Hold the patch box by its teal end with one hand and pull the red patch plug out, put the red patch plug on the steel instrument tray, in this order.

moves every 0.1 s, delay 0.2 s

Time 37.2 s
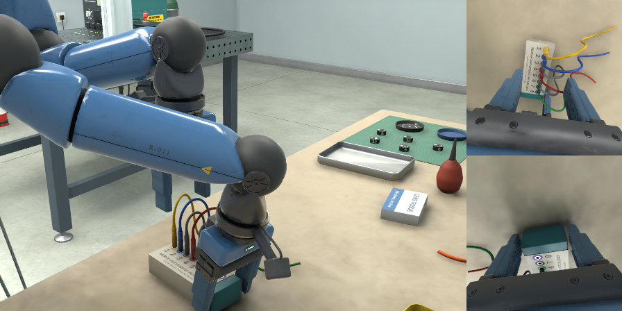C521 R497618414481596520427500432070e435529397 L482590434500600500573500569063e418544480

hold
R500500500
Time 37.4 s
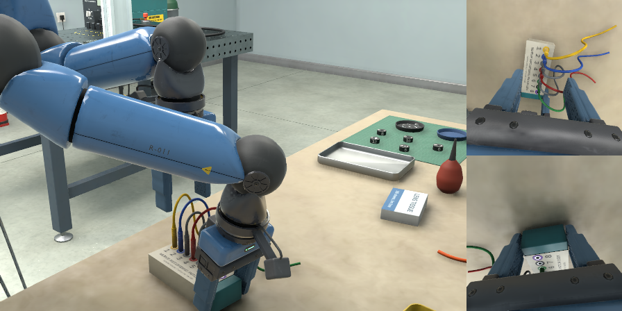C521 R497618414481596520427500432060e435529397 L482590434500600500573500569063e418544480

R499502501
R499504501500500500490
R498506501500500500490
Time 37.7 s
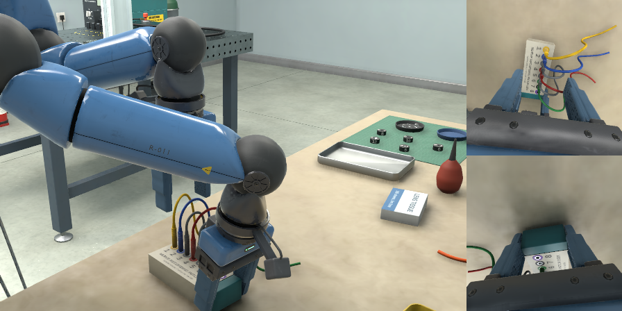C521 R497618414481596520427500432060e435529397 L482590434500600500573500569063e418544480

R497508501500500500490
R496511501499500499500
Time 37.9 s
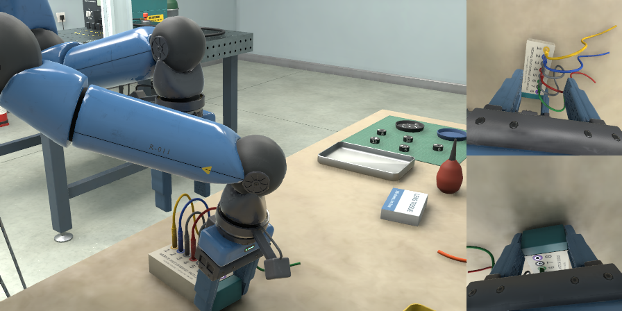C521 R497619414481596520427500432060e436528397 L482590434500600500573500569063e418544480

R494515502498500498500
R493518502497500498500
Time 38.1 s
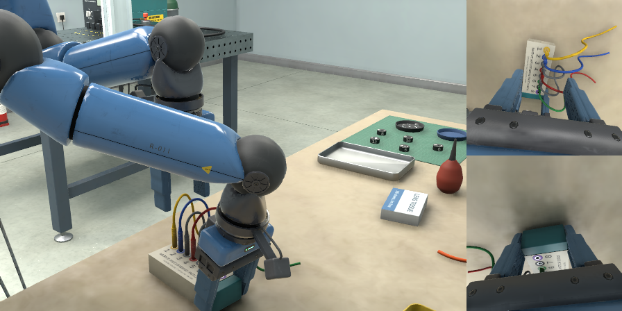C521 R497619414481596520427500432060e436528397 L482590434500600500573500569063e418544480

R493519502498500497500
hold
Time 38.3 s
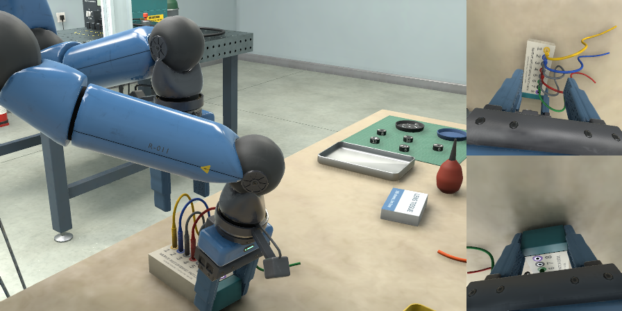C521 R497619414482597519427500432060e435529398 L482590434500600500573500569063e418544480

hold
L503501500500501501500
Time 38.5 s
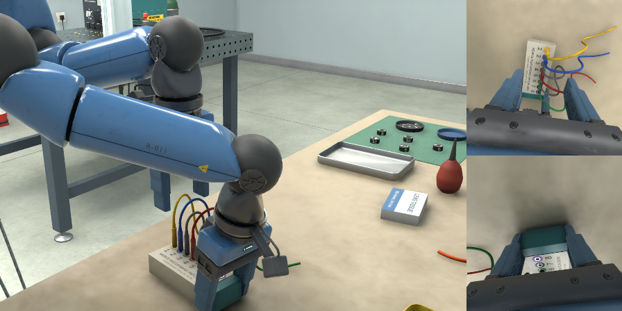C521 R497619414483597518427500432060e435529398 L482589434500600500573500569063e418544480

R492519502499500499500
hold
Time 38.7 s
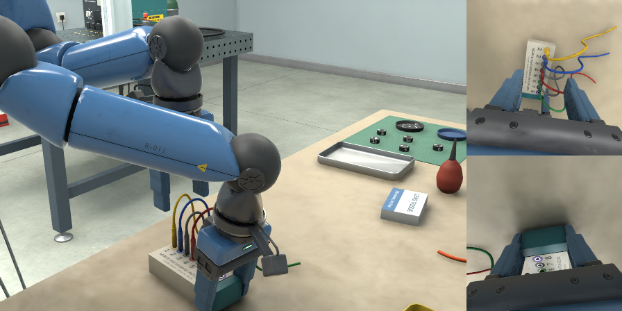C521 R497619414484597518427500432060e434529398 L482590434500600500573500569063e418544480

L502500500
hold
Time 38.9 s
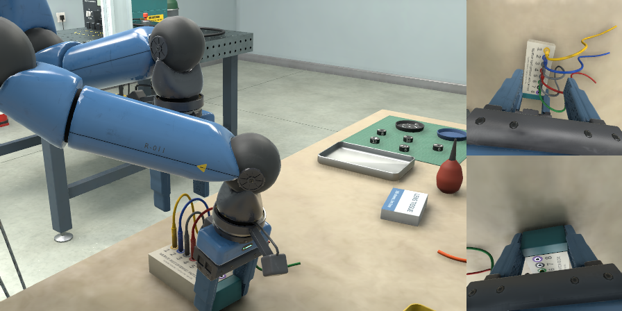C521 R497619414484597518427500432060e434530398 L482590434500600500573500568063e419544480

L503502499
L504503498499499500500
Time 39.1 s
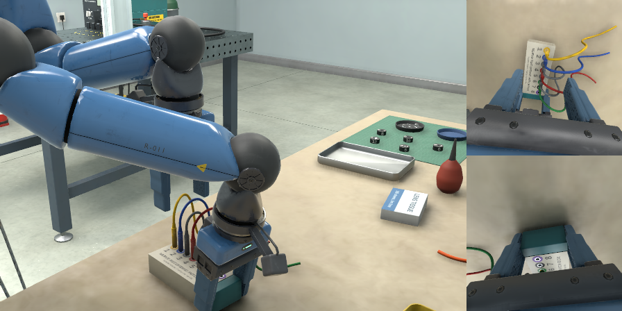C521 R497619414484597517427500432060e434530398 L482589434500600500573500568063e419544480

L505503498
R491519503 L504503499
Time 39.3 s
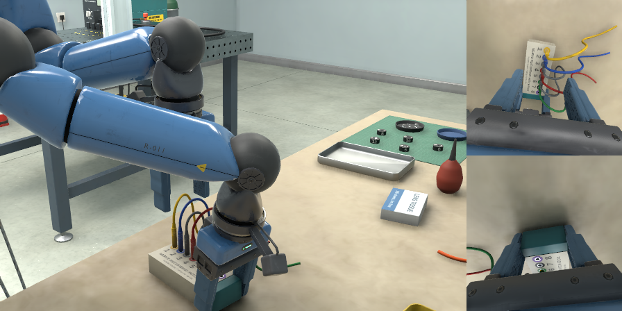C521 R497619414484597517427500432060e434530398 L482590434500600500573500569063e419544480

hold
L503501500
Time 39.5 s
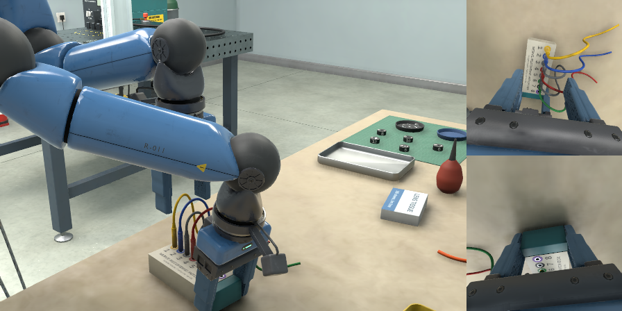C521 R497619414484597517427500432060e434530398 L482591433500600499573500569063e419544480

hold
hold
hold
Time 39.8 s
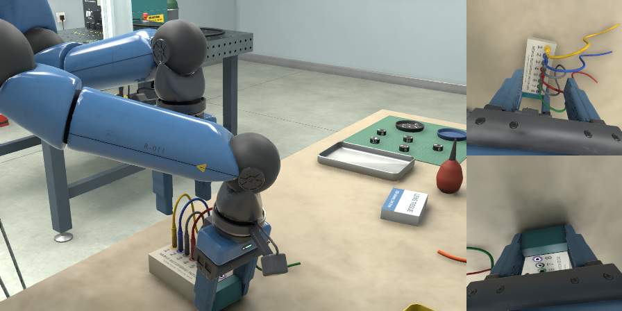C521 R497619414484597517427500432060e434530398 L483591433500600499573500569063e419544480

L502501500
L503502500
L504502501
hold
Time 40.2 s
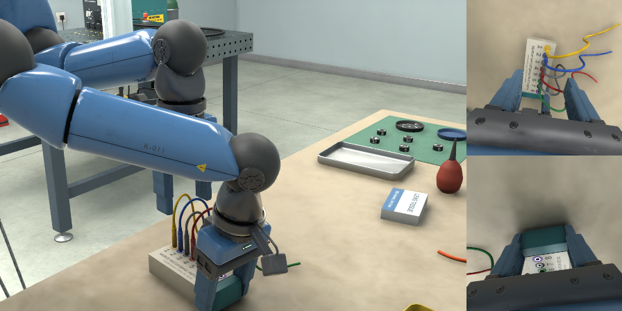C521 R497619414484597517427500432060e434530398 L483591433500600499573500569063e419544480

hold
hold
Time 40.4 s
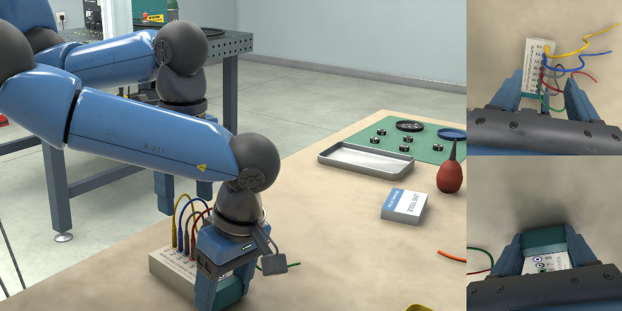C521 R497619414484597517427500432060e434530398 L483591434500600499573500569063e419544480

L501503500
L500506500501500500500
L500510501
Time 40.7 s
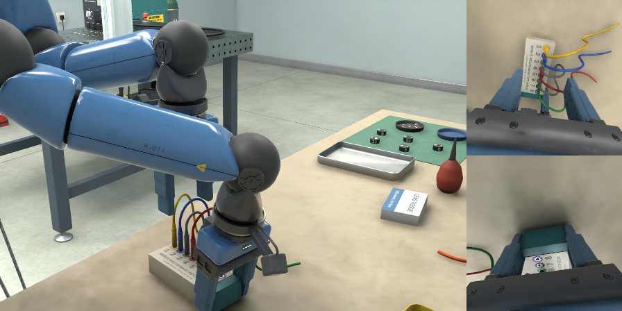C521 R497619414484597517427500432060e434530398 L483591434500600499573500569063e419544480

L501512500
L504509497
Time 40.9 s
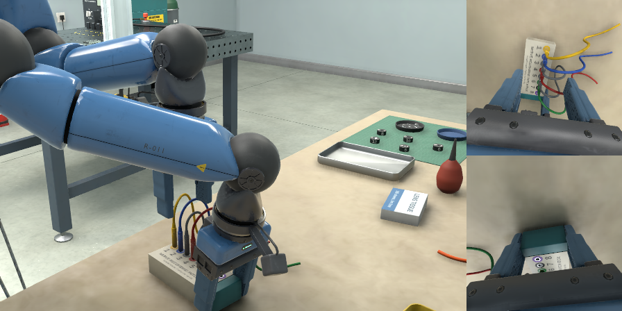C521 R497619414484597517427500432060e434530398 L483593434500600500573500569063e419544480

L508505494
L510503492
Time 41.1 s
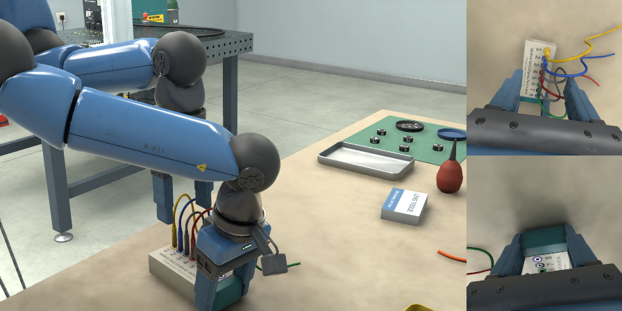C521 R497619414484597517427500432060e434530398 L483595433500600500573500569063e419544480

L510503491
L507507494
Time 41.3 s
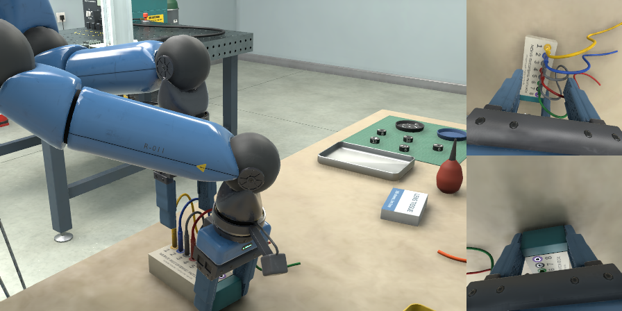C521 R497619414484597517427500432060e434530398 L485596431500600500573500569063e421543478

L504511498
L502516500
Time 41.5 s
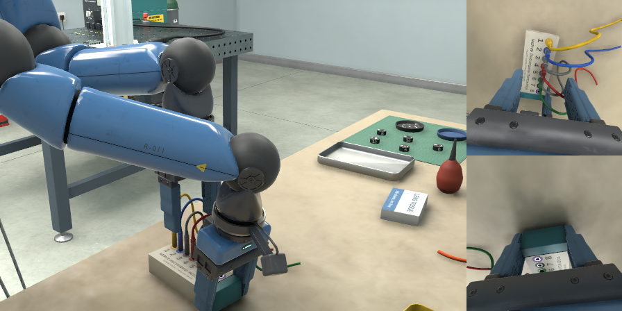C521 R497619414484597517427500432060e434530398 L486596430500600500573500569063e422542477

L501519501500500500460
L501518501500500500460
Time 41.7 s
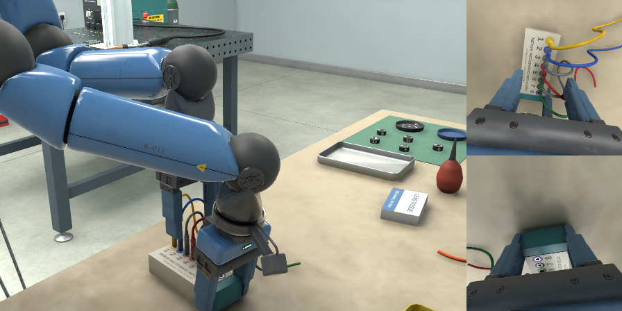C521 R497619414484597517427500432060e434530398 L486599430500600500573500569063e422542477

L501514501500500500460
L502509501
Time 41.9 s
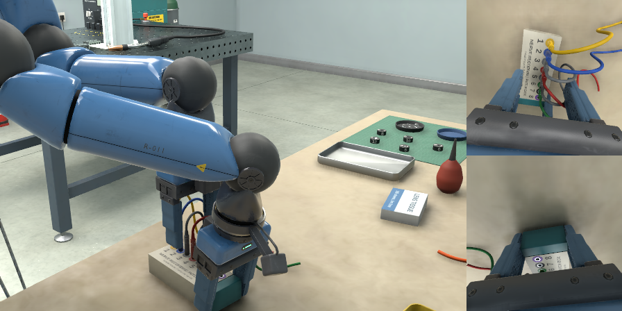C521 R497619414484597517427500432060e434530398 L486604430500600500573499569063e422542477

L502506500
L502503500500500501468
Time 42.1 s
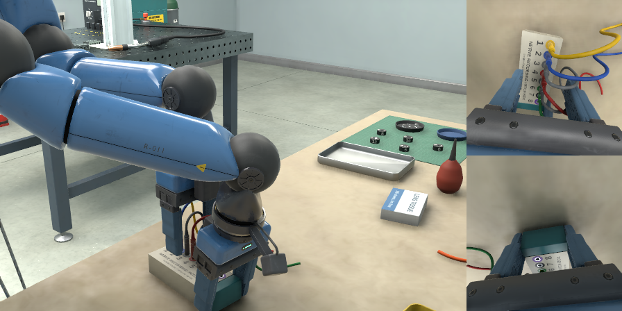C521 R497619414484597517427500432060e434530398 L486606430500600500573499569049e422542477

hold
hold
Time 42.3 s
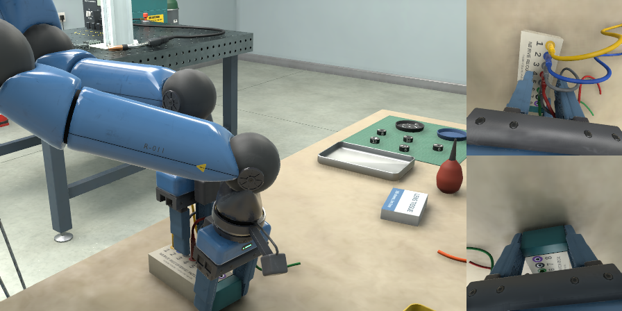C521 R497619414484597517427500432060e434530398 L486607430500600501573500569023e422542477

hold
hold
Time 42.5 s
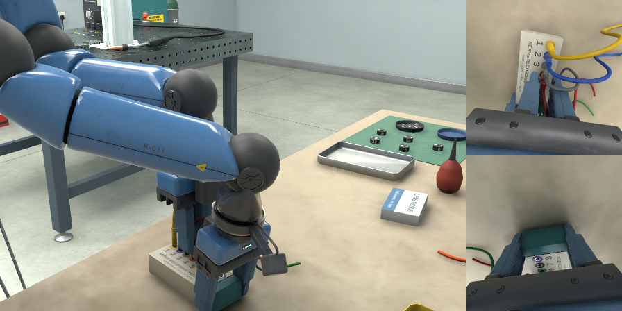C521 R497619414484597517427500432060e434530398 L486607430500600500573500569017e422542477

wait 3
L501501501500500500483
hold
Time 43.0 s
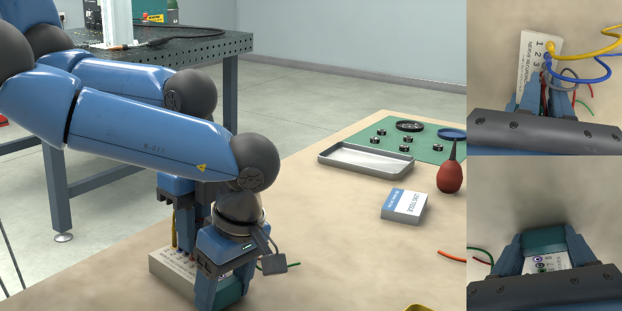C521 R497619414484597517427500432060e434530398 L486607430500600500573500569017e422542477

hold
hold
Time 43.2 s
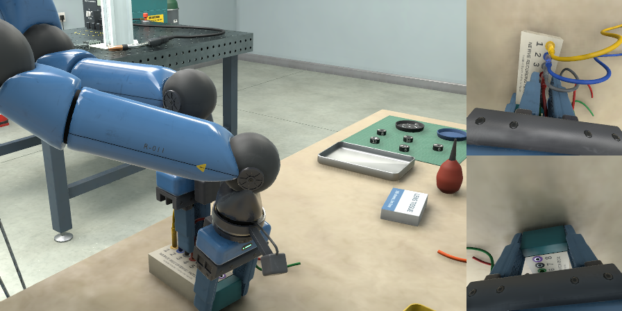C521 R497619414484597517427500432060e434530398 L486607430500600500573500569015e422542477

hold
hold
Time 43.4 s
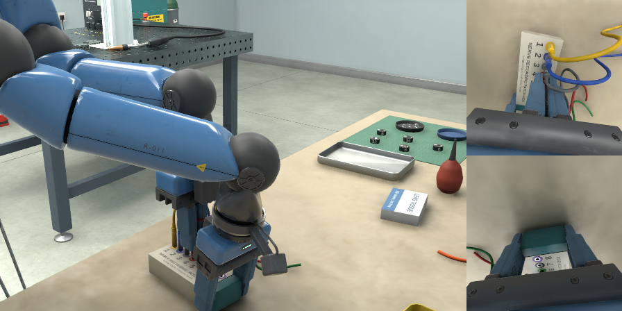C521 R497619414484597517427500432060e434530398 L486607430500600500573500569007e422542477

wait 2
L502499500
L502496500
L502494500
L502491500
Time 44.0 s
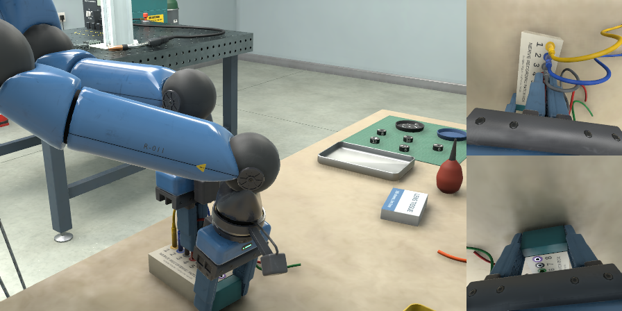C521 R497619414484597517427500432060e433530398 L486607430500600500573500569007e422542477

L502489500
R501500500500500500500 L501501501
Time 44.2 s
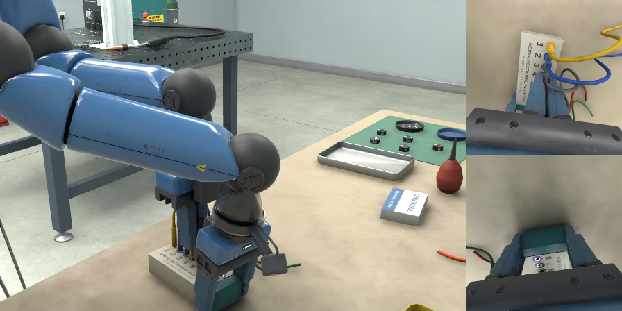C521 R497619414484597518427500432060e433530398 L486606430500600500573500569007e422542477

L502503500
R501501501
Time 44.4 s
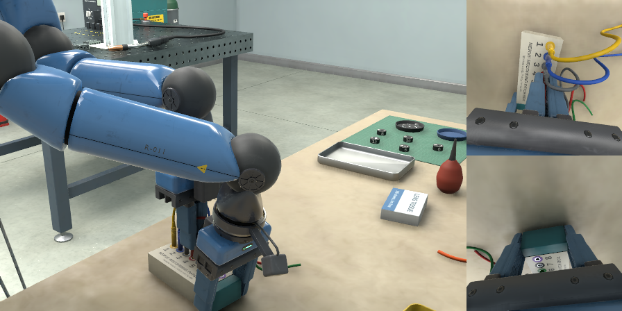C521 R497619414483597518427500431060e433531398 L486606430500600500573500569007e422543477

hold
hold
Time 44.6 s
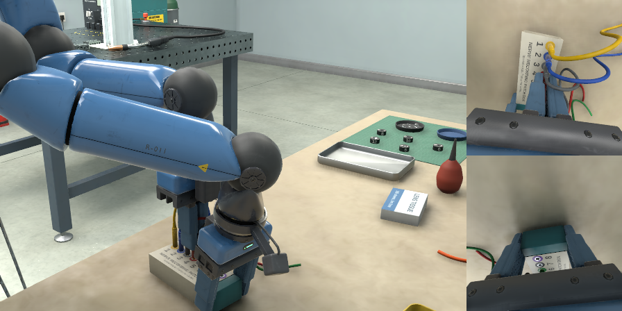C521 R497619414483597518427500432060e433530398 L486606430500600500573500569007e422542477

hold
L500501500500500500510
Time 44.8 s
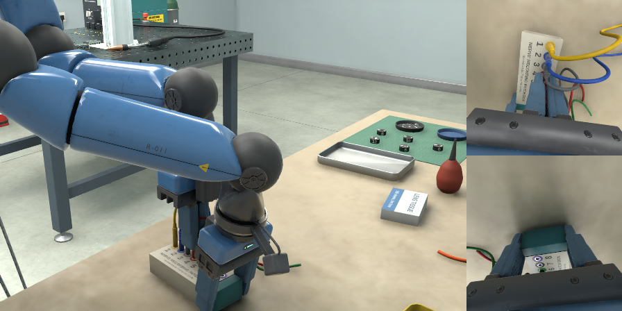C521 R497619414483597518427500432060e434530398 L486606430500600500573500569007e422542477

hold
hold
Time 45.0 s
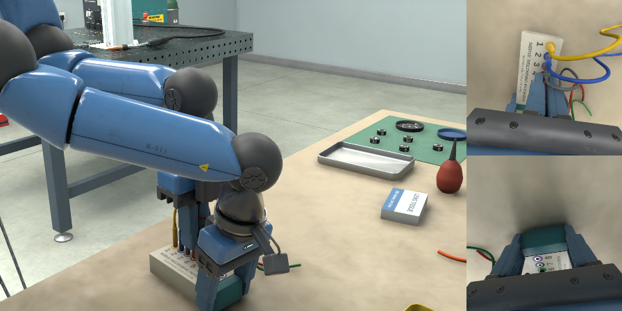C521 R497619414483597518427500432060e434530398 L486606430500600501573500569007e422542477

hold
L500500500
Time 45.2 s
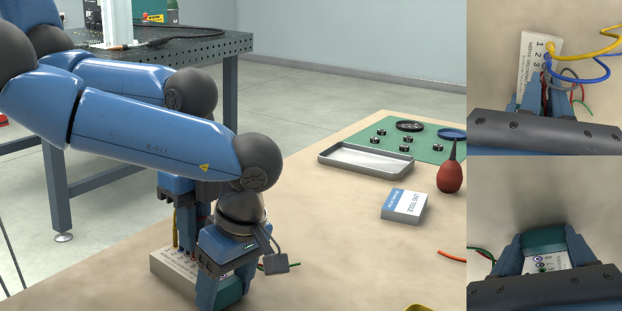C521 R497619414483597518427500432060e434530398 L486606430500600501573500569017e422542477

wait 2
R498504500
R497507500
R495511501499500499500
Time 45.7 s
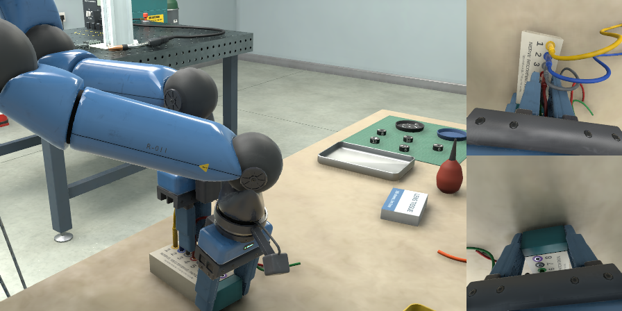C521 R497619414483597518427500432060e434530398 L486606430500600501573500569017e422542477

R493515501
R492519501499500498500
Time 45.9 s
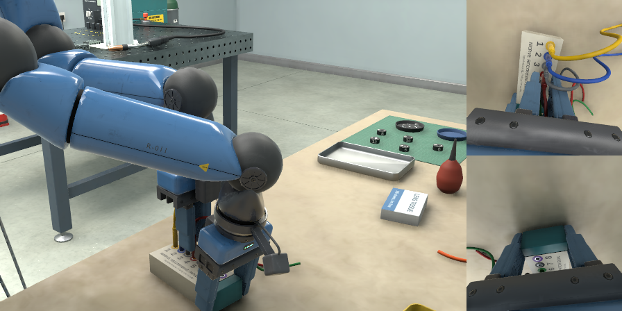C521 R497619414483597518427500432060e434530398 L486606430500600500573500569017e422542477

R491522501498500498500 L502501500
hold
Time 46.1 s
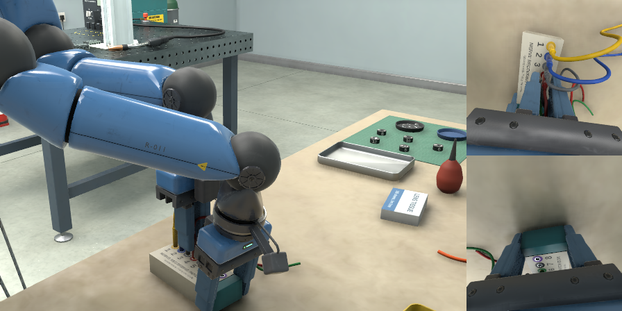C521 R497619414484597517427500432060e434530398 L486606430500600501573500569017e422542477

hold
hold
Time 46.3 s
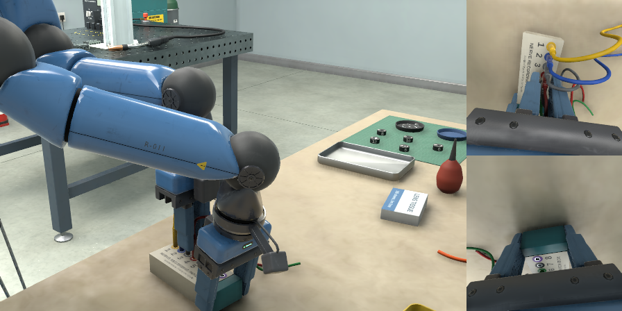C521 R497619414485598516427500432060e434530398 L486606430500600500573500569017e422542477

hold
hold
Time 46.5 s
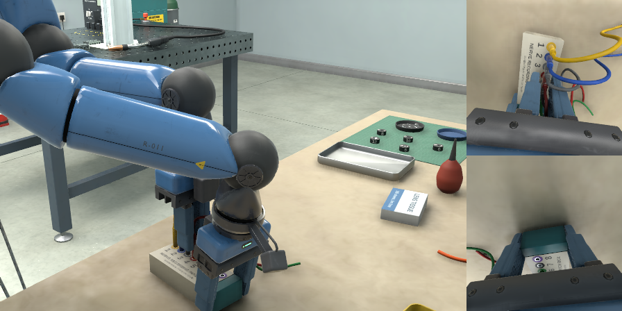C521 R497619414486598516427500432060e433530398 L486606430500600500573500569017e422542477

R490522502
L503502500
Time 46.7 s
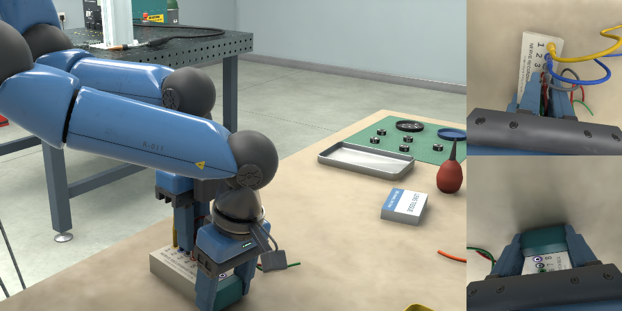C521 R497619414486598516427500432060e433530398 L486606430500600500573500569017e422542477

R490522503
hold
hold
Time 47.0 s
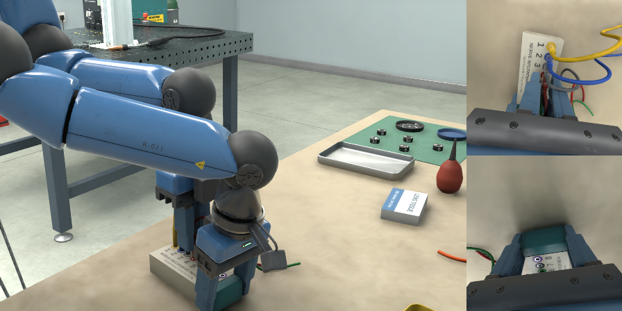C521 R497619414486598516427500432060e433531398 L486606430500600501573500569017e422542477

L503501500
hold
L503501500
L503501500
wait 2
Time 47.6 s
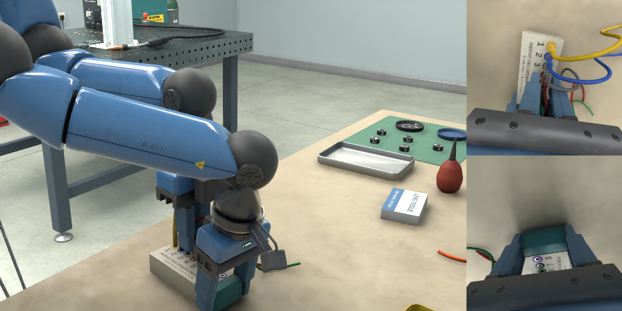C521 R497619414486598515427500432060e433531398 L486606430500600501573500569017e422542477

L502501500500500500483
hold
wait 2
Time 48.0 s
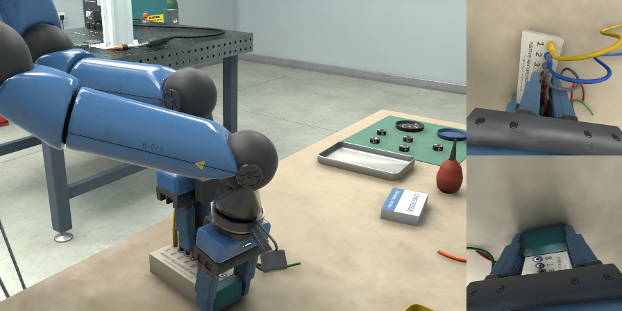C521 R497619414486598515427500432060e433531398 L486606430500600501573499569017e422542477

hold
hold
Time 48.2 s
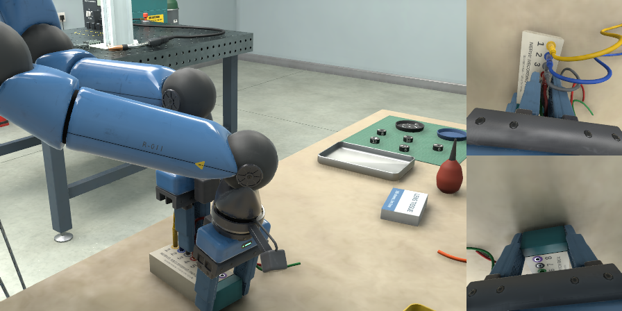C521 R497619414486598515427500432060e433531398 L486606430500600501573499569012e422542477

hold
hold
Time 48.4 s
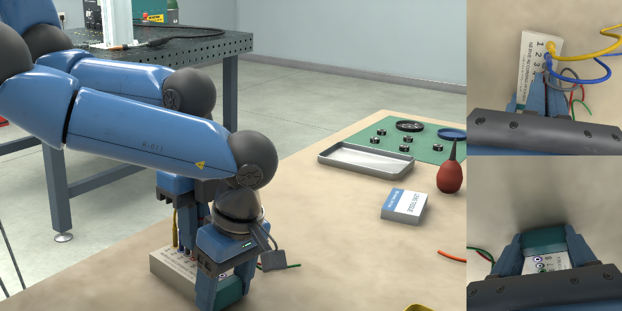C521 R497619414486598515427500432060e433531398 L486606430500600501573499569007e422542477

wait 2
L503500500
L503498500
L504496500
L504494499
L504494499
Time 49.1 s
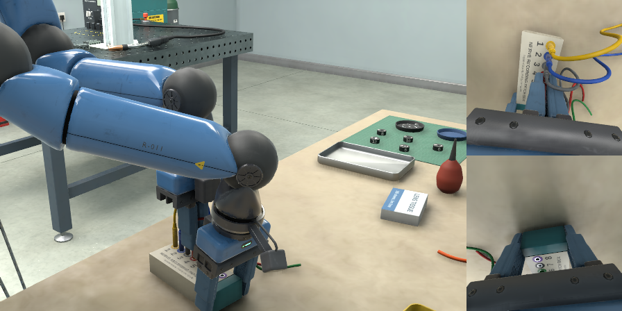C521 R497619414486598515427500432060e433531398 L486606430500600501573499569007e422542477

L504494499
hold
